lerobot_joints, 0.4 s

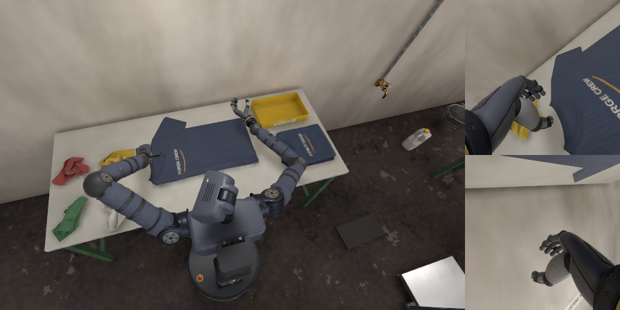R joints 57 50 -58 90 -17 -18 -42, 753 -288 1066, 88 -25 41, 43 79 -44, 50, tips 15 14 125, 21 79 125, 4 79 125, -13 80 122, -28 81 109. L joints -31 144 6 119 41 -23 108, 550 301 963, 14 0 -99, -99 -2 -14, 50, tips 14 -14 124, 21 -79 125, 4 -79 126, -13 -80 122, -28 -82 109. Torso joints 640. Base. Camera -212 84 2170, 47 -17 -87, -26 -96 5
{"right_j1.pos": 57.1, "right_j2.pos": 49.8, "right_j3.pos": -58.5, "right_j4.pos": 89.8, "right_j5.pos": -17.1, "right_j6.pos": -17.6, "right_j7.pos": -41.7, "right_grip.pos": 52, "right_thumb_x.pos": 14.7, "right_thumb_y.pos": 14.3, "right_thumb_z.pos": 124.7, "right_index_x.pos": 21.3, "right_index_y.pos": 79.3, "right_index_z.pos": 125.3, "right_middle_x.pos": 4.1, "right_middle_y.pos": 79.3, "right_middle_z.pos": 125.3, "right_ring_x.pos": -12.8, "right_ring_y.pos": 79.9, "right_ring_z.pos": 121.8, "right_little_x.pos": -28.0, "right_little_y.pos": 81.2, "right_little_z.pos": 109.3, "left_j1.pos": -30.5, "left_j2.pos": 144.4, "left_j3.pos": 6.0, "left_j4.pos": 119.2, "left_j5.pos": 40.9, "left_j6.pos": -22.9, "left_j7.pos": 108.4, "left_grip.pos": 52, "left_thumb_x.pos": 14.5, "left_thumb_y.pos": -14.4, "left_thumb_z.pos": 124.4, "left_index_x.pos": 21.3, "left_index_y.pos": -78.8, "left_index_z.pos": 125.4, "left_middle_x.pos": 3.7, "left_middle_y.pos": -79.1, "left_middle_z.pos": 125.7, "left_ring_x.pos": -12.9, "left_ring_y.pos": -79.7, "left_ring_z.pos": 121.8, "left_little_x.pos": -27.7, "left_little_y.pos": -81.7, "left_little_z.pos": 109.5, "t1.pos": 639.6, "forward.pos": 0.0, "left.pos": 0.0, "turn_left.pos": 0.0}

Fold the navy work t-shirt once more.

{"right_j1.pos": 64.3, "right_j2.pos": 46.0, "right_j3.pos": -64.0, "right_j4.pos": 83.6, "right_j5.pos": 10.6, "right_j6.pos": -31.6, "right_j7.pos": -16.2, "right_grip.pos": 52, "right_thumb_x.pos": 14.8, "right_thumb_y.pos": 14.8, "right_thumb_z.pos": 124.7, "right_index_x.pos": 21.3, "right_index_y.pos": 79.5, "right_index_z.pos": 125.3, "right_middle_x.pos": 4.1, "right_middle_y.pos": 79.1, "right_middle_z.pos": 125.3, "right_ring_x.pos": -12.8, "right_ring_y.pos": 80.1, "right_ring_z.pos": 121.9, "right_little_x.pos": -27.9, "right_little_y.pos": 81.4, "right_little_z.pos": 109.3, "left_j1.pos": -30.6, "left_j2.pos": 144.3, "left_j3.pos": 6.0, "left_j4.pos": 119.1, "left_j5.pos": 40.8, "left_j6.pos": -22.9, "left_j7.pos": 108.4, "left_grip.pos": 52, "left_thumb_x.pos": 14.6, "left_thumb_y.pos": -14.9, "left_thumb_z.pos": 124.4, "left_index_x.pos": 21.3, "left_index_y.pos": -78.7, "left_index_z.pos": 125.4, "left_middle_x.pos": 3.7, "left_middle_y.pos": -78.8, "left_middle_z.pos": 125.7, "left_ring_x.pos": -12.8, "left_ring_y.pos": -79.5, "left_ring_z.pos": 121.8, "left_little_x.pos": -27.6, "left_little_y.pos": -81.2, "left_little_z.pos": 109.4, "t1.pos": 640.3, "forward.pos": 0.0, "left.pos": 0.0, "turn_left.pos": 0.0}
